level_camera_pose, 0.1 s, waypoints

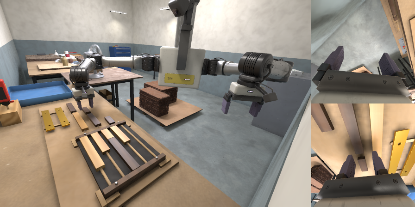R -369 347 693, 0 100 0, -76 0 -65, 46. L 330 227 472, 0 100 0, -99 0 11, 94. Base. Camera 436, 2 41 91, 100 -5 0
R408587423500600500424500435046 L583557368500600500401500511094 B500500500

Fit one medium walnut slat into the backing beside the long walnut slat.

R390587436501600499424500435046 L583556368
